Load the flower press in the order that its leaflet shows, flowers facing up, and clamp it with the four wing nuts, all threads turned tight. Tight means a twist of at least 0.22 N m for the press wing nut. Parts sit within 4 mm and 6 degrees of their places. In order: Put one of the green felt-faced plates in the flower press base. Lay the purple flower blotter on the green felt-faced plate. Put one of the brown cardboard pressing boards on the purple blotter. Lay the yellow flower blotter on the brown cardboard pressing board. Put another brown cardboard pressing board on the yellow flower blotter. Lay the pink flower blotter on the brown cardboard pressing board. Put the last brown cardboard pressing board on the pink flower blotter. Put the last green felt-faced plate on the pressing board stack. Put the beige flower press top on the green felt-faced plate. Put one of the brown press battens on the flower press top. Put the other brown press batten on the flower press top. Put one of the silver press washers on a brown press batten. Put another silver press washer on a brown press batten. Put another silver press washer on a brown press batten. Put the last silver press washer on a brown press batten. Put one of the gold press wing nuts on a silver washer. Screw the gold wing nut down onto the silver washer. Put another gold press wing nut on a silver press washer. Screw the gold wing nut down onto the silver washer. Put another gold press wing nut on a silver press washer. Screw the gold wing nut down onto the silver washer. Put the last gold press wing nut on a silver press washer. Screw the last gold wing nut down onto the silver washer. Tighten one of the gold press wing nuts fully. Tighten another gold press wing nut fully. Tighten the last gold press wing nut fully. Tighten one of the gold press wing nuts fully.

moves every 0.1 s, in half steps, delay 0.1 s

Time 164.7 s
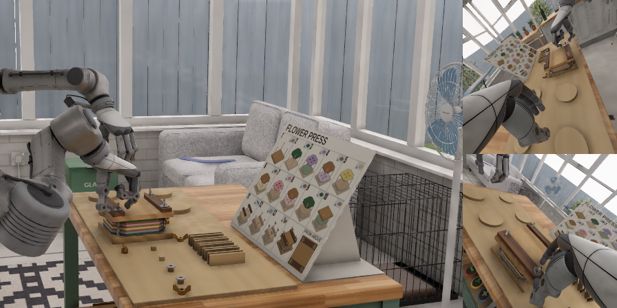C510 R439608648502600504575496566018t516527622i517575624m507547578r489544570e416582548 L422600740500600500423500563034t514474634i525425635m506424635r489424631e315552765

Ri500498500
Rt500501500r500500501
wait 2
R496496502e500490462
R496476502
R500456498
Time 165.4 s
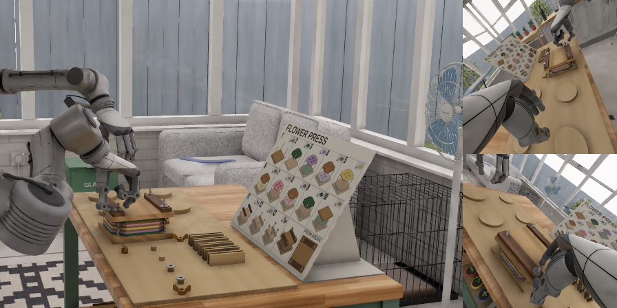C510 R439606648502600504575496566016t516528622i517573624m507547580r489544571e417581548 L422600740500600500423500563034t514474634i525425635m506424635r489424631e315552765

R517454477500498500500
R534466454500494500500
R549490435500492498500
R554516427500492500500
R554536425500494500500
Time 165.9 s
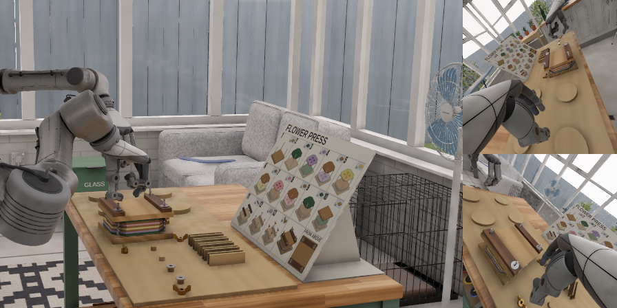C510 R449600634503600504572495570015t516528622i517573624m507547580r489544571e417574534 L422600740500600500423500563034t514474634i525425635m506424635r489424631e315552765

R553546429500494498500
R551552431500494498500
R551550431498494500500e466480414
R552542427500492500500e470470419
R554532427500492498500
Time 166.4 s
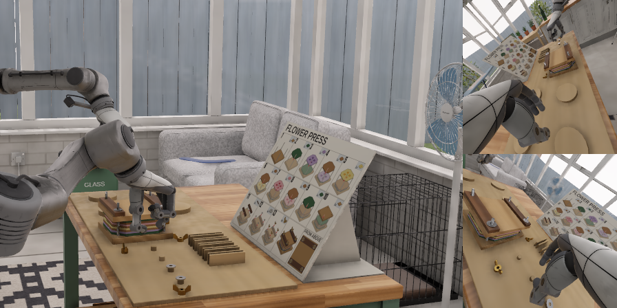C510 R464612614503600504567495574015t516528622i517573624m507547580r489544571e411571516 L422600740500600500423500563034t514474634i525425635m506424635r489424631e315552765

R549528433500494498500
R539526446500496500500
R522520469500498500500
hold
hold
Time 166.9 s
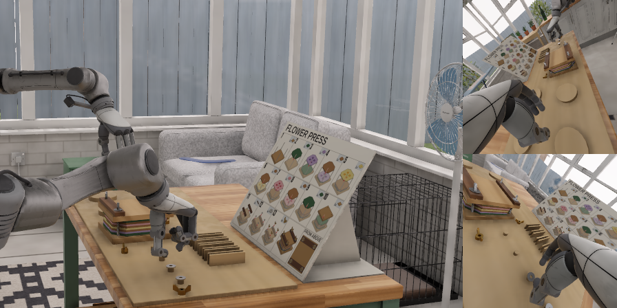C510 R473618602503600504564495576015t516528622i517573624m507547580r489544571e408567510 L422600740500600500423500563034t514474634i525425635m506424635r489424631e315552765

hold
hold
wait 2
R494502504
hold
hold
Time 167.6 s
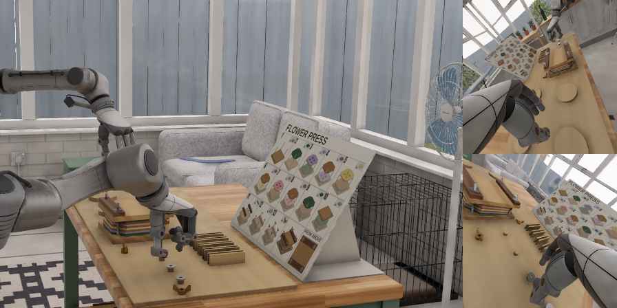C510 R473618603503600504564495576015t516528622i517573624m507547580r489544571e408568510 L422600740500600500423500563034t514474634i525425635m506424635r489424631e315552765

hold
R496514502
R496526502
R496528502498498500500
R496522502
R496518502
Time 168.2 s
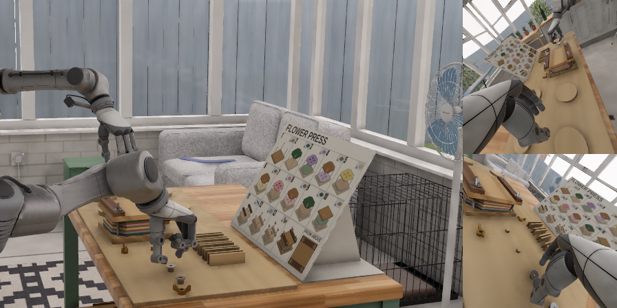C510 R473622603503600504564495577015t516528622i517573624m507547580r489544571e407570510 L422600740500600500423500563034t514474634i525425635m506424635r489424631e315552765

R496514502
R496508502
hold
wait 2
Rt501504500i501496500
Rt501505500i501495500
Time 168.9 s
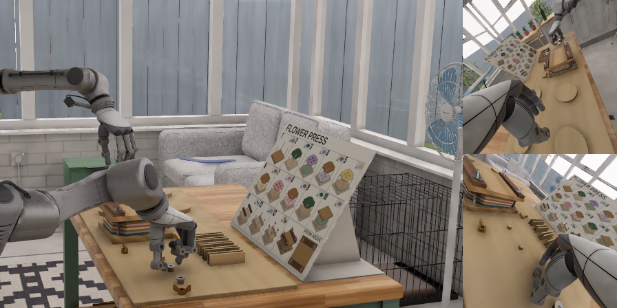C510 R473624603503600504564495577015t516528622i517573624m507547580r489544571e407571511 L422600740500600500423500563034t514474634i525425635m506424635r489424631e315552765

Rt501505500i501495500
Rt501505500i500495500
Rt501505500i500495500
Rt501505500i500495500
Rt501505500i501495500
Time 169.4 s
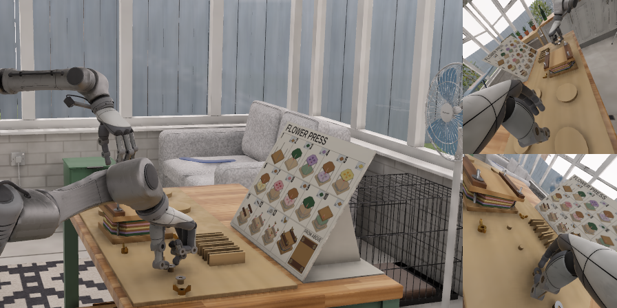C510 R473624603503600504564495577003t517537622i518565624m507547580r489544571e407571511 L422600740500600500423500563034t514474634i525425635m506424635r489424631e315552765

Rt500501499i500499499
R496502502500500500500t501504498i501496498m500500499r500500498
Rm500500497r500500497
Rm500500496r500500497
Rr500500497
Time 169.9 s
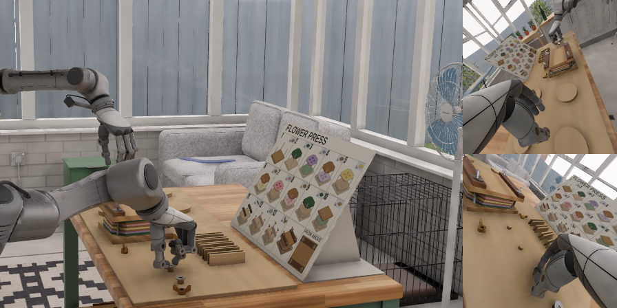C510 R473624603503600504564495577002t517537622i519565624m507547578r489544569e407571511 L422600740500600500423500563034t514474634i525425635m506424635r489424631e315552765

Rm500500497r500500497
Rm500500497r500500497
hold
R498498502m500501498r500501498
R498488502r500501499
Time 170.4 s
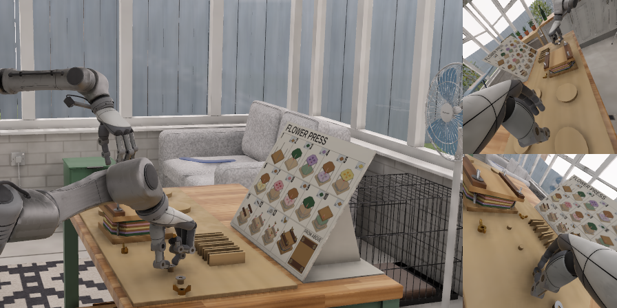C510 R473624603503600504564495577002t517537622i519565624m507547573r489544565e407571511 L422600740500600500423500563034t514474634i525425635m506424635r489424631e315552765

R496478502r500501500
R494468504m500500501
R491462518
R486458547
R482462573500500500500
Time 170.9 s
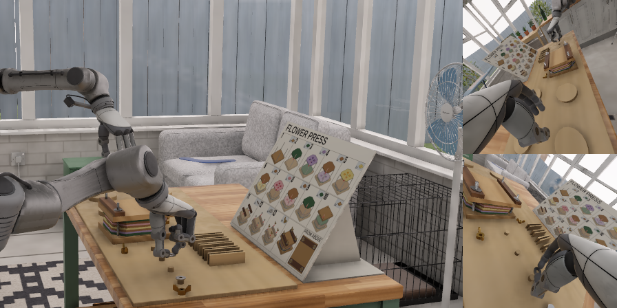C510 R472616605503600504564495577003t517537622i519565624m507548573r489545565e410568512 L422600740500600500423500563034t514474634i525425635m506424635r489424631e315552765

R477472591
R473474597500502500500
R473466595
R475458591
R474454589502500500500e522486545
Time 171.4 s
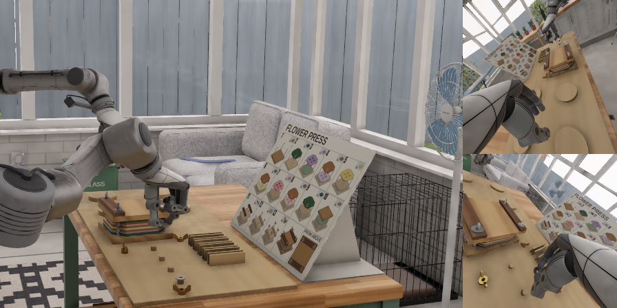C510 R467607629503600504565495576003t517537622i519565624m507548573r489545565e418570532 L422600740500600500423500563034t514474634i525425635m506424635r489424631e315552765

R474458589
R475468593500502500500
R475480597
R473490601
R473498601502502500500
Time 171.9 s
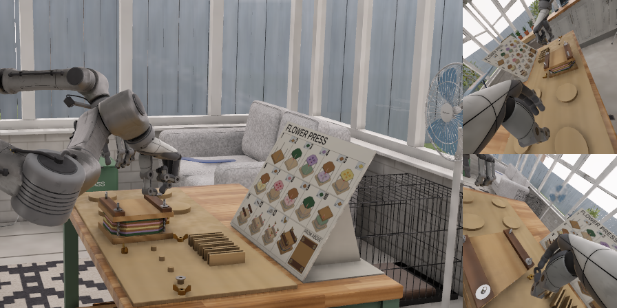C510 R460598654503600504566495575003t517537622i519565624m507548573r489545565e424569555 L422600740500600500423500563034t514474634i525425635m506424635r489424631e315552765

R473502599t501504499
R473502597
R475502597502500498500i500495498m500500499e497498554
R480514579r500500499
R486528547
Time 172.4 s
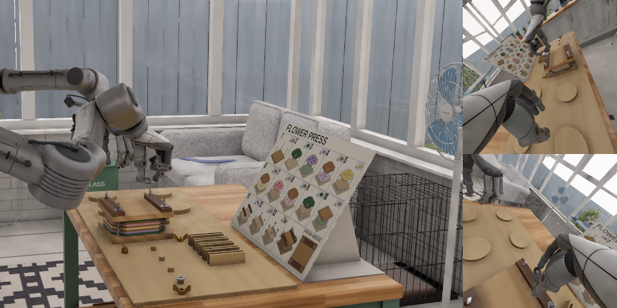C510 R454598680503600505566494575003t517537622i518565624m507548573r489545565e423569579 L422600740500600500423500563034t514474634i525425635m506424635r489424631e315552765

R493530518
R498518504
hold
R498502502502502500500
hold
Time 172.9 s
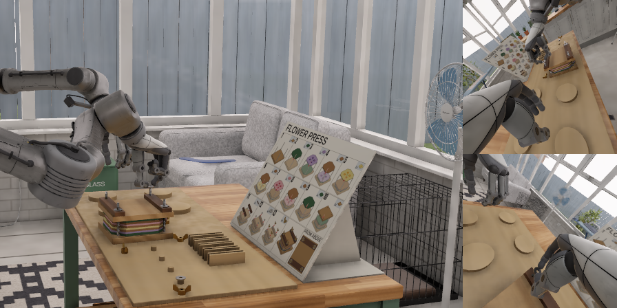C510 R453602684503600506566494575003t517537623i518565624m507548572r489545564e421571581 L422600740500600500423500563034t514474634i525425635m506424635r489424631e315552765

hold
R500502502496500500500
R502504502492500500500
R500508504
R498512504
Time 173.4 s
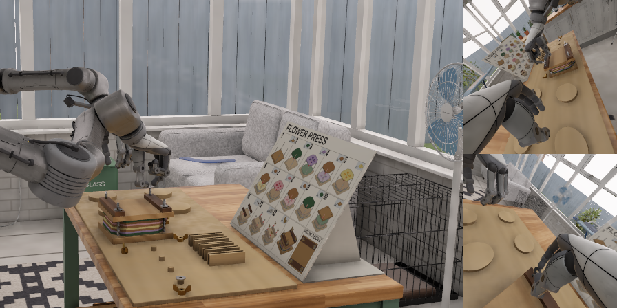C510 R454603684503600503567496574003t517537623i518565624m507548572r489545564e421570582 L422600740500600500423500563034t514474634i525425635m506424635r489424631e315552765

R498518502
R496522502
R498520502i501496498
R498516502t501504499i501497498r500500501
Rm500500501
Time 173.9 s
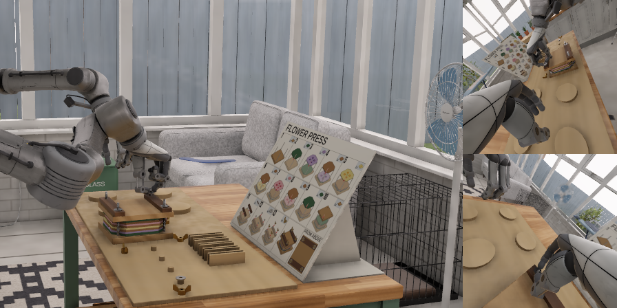C510 R454607684503600503567496574003t517537622i519564624m507548572r489545564e420573582 L422600740500600500423500563034t514474634i525425635m506424635r489424631e315552765

hold
hold
R498502502
hold
R500502502
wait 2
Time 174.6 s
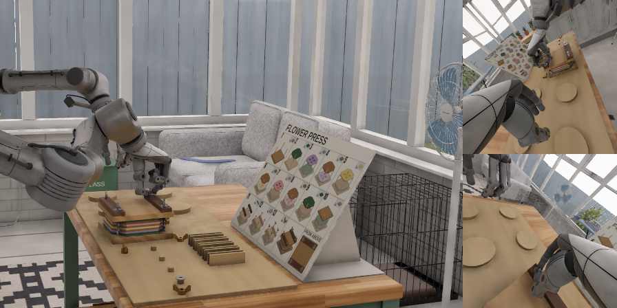C510 R454608684503600503567496574003t517537623i519565624m507548573r489545565e420573582 L422600740500600500423500563034t514474634i525425635m506424635r489424631e315552765

Rt501503499i500497499
Rt500501500i500499500
Rt500499500i500501500
hold
Rt500499500i500502500
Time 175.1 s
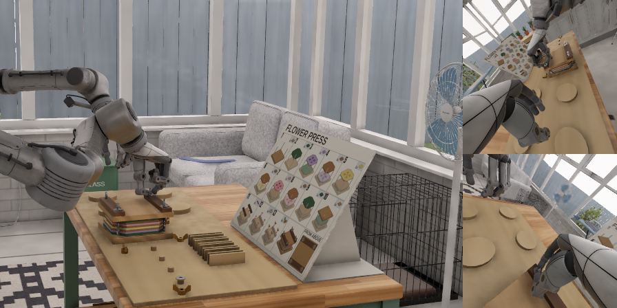C510 R454608684503600503567496574003t517537623i519565624m507548573r489545565e420573582 L422600740500600500423500563034t514474634i525425635m506424635r489424631e315552765

Rt500498500i500502500
Rt499496500i499503500
Rt499491500i499506500m500500502r500499502
Rt498491500m500499504r500499504
Rt499495500m500499505r500499505
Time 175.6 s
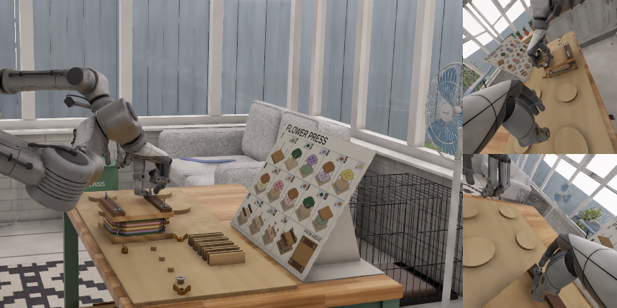C510 R454608684503600503567496574014t516529622i518571624m507547575r489544567e420573582 L422600740500600500423500563034t514474634i525425635m506424635r489424631e315552765

Rt500499500m500500504
Rt500501500m500500503r500500503
hold
hold
R498496500
R498474500
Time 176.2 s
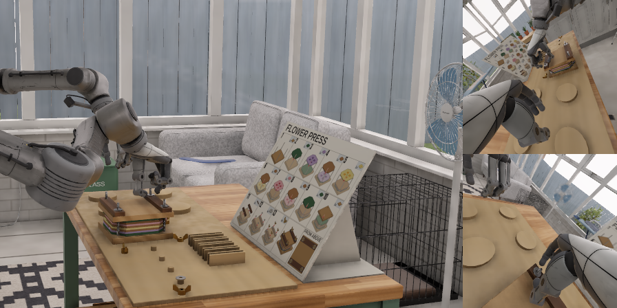C510 R454608684503600503567496574015t516528622i518572624m507547580r489544571e420573582 L422600740500600500423500563034t514474634i525425635m506424635r489424631e315552765

R500452496
R508452466
R516466429e523484401
R523486403
R527498393498498502500
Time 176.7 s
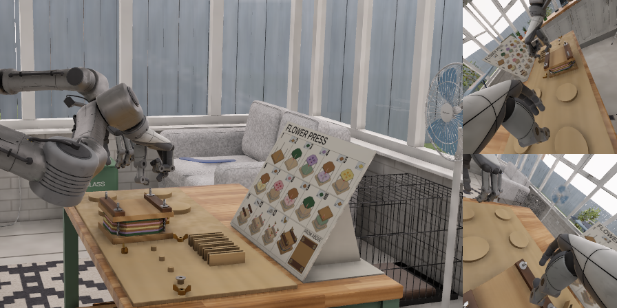C510 R457598671504600503567495574015t516528622i518572624m507547580r489544571e424568569 L422600740500600500423500563034t514474634i525425635m506424635r489424631e315552765

R527508393
R527514395500498500500
R525518395
R525522395
R525528397e472490377
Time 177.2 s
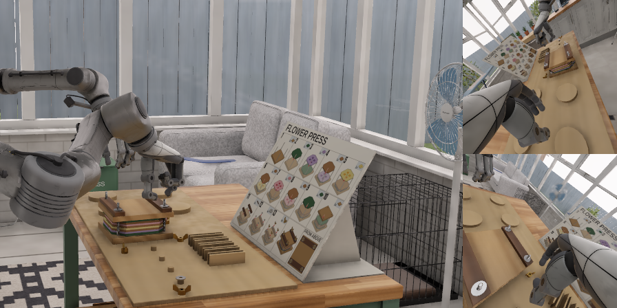C510 R465601642504600504566495575015t516528622i518572624m507547580r489544571e421570541 L422600740500600500423500563034t514474634i525425635m506424635r489424631e315552765

R525536399498498502500
R523542403
R523546405500498500500
R525542403
R525534399
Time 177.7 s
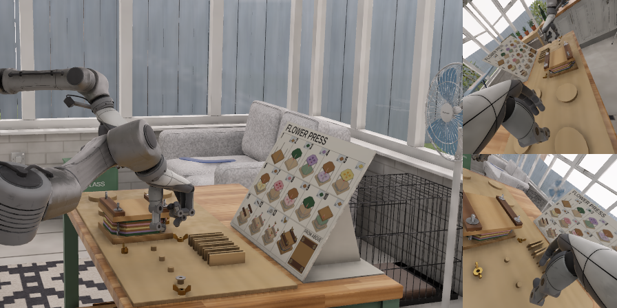C510 R472612614503600504565495576015t516528622i518572624m507547580r489544571e413568518 L422600740500600500423500563034t514474634i525425635m506424635r489424631e315552765

R525520397500500500500
R523510397
R521516407
R516524425500498500500
R508520460
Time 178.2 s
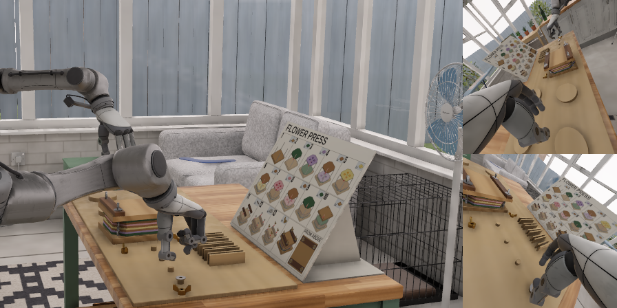C510 R479617588504600504564494577015t516528622i518572624m507547580r489544571e404562502 L422600740500600500423500563034t514474634i525425635m506424635r489424631e315552765

R501508488
R496502502
hold
R494502504
R494514504
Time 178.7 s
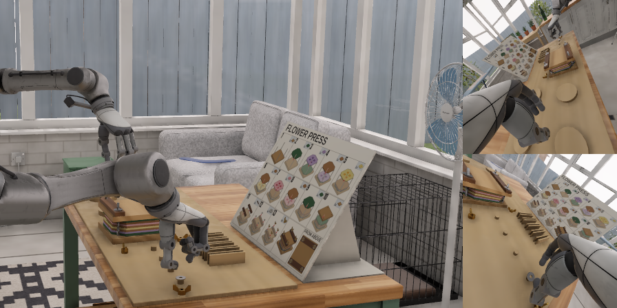C510 R479618586504600504564494577015t516528622i518572624m507547580r489544571e404562501 L422600740500600500423500563034t514474634i525425635m506424635r489424631e315552765

R494526504
R494528504
R494522506
R494518504
R494514502
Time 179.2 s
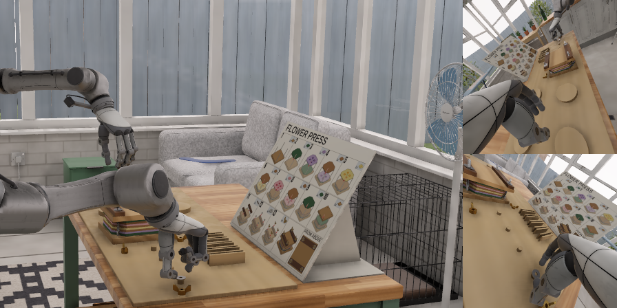C510 R479623586504600504564494577015t516528622i518572624m507547580r489544571e403565502 L422600740500600500423500563034t514474634i525425635m506424635r489424631e315552765

R494508502
hold
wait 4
R494500504
hold
hold
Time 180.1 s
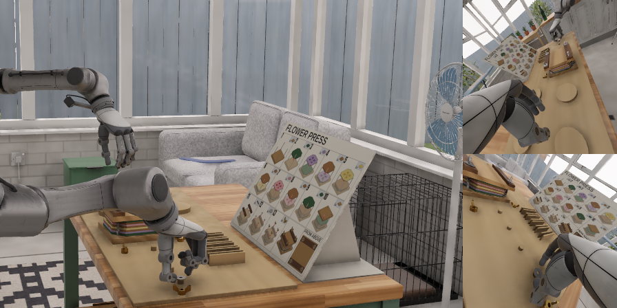C510 R479624587504600504564494577015t516528622i518572624m507547580r489544571e403566502 L422600740500600500423500563034t514474634i525425635m506424635r489424631e315552765

hold
R496502500
R498504500
R498502500
hold
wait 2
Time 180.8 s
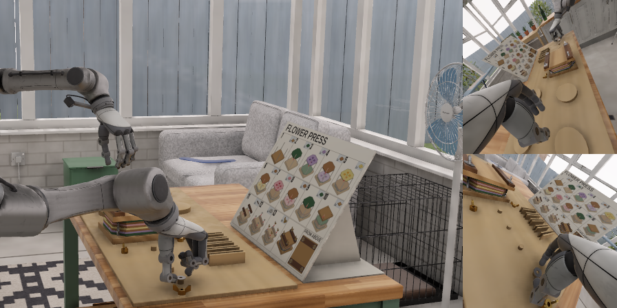C510 R479624586504600504564494577015t516528622i518572624m507547580r489544571e403565502 L422600740500600500423500563034t514474634i525425635m506424635r489424631e315552765

Rt501504500i500497500
Rt501505500i500495500
Rt501505500i500495500
Rt501505500i501495500
Rt501505500i501495500
Rt501505500i501495500
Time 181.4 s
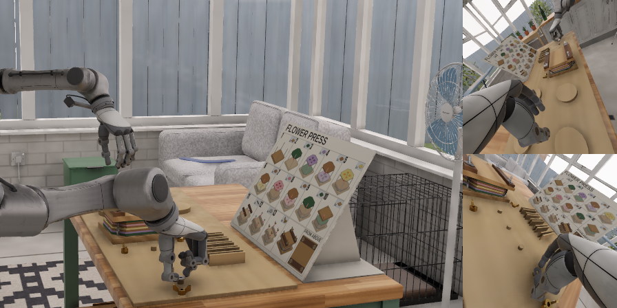C510 R479624586504600504564494577004t517535623i519566624m507547580r489544571e403565502 L422600740500600500423500563034t514474634i525425635m506424635r489424631e315552765

Rt501505500i500495500
Rt500501499i500499499
Rt500504498i500496498m500500499r500500498
Rt501505498m500500497r500500497
Rm500500496r500500497
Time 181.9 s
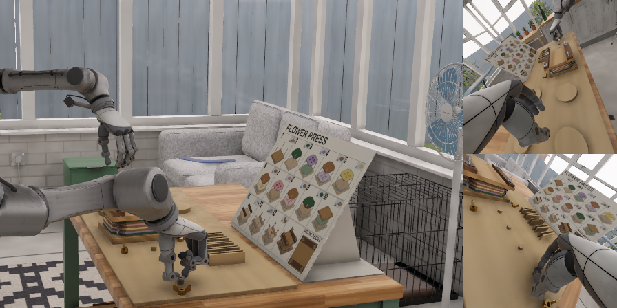C510 R479624586504600504564494577003t517537622i519564624m507547579r489544570e403565502 L422600740500600500423500563034t514474634i525425635m506424635r489424631e315552765

Rr500500497
Rt500505499m500500497r500500497
Rm500500497r500500497
hold
R494498502i501495498m500501498r500501498
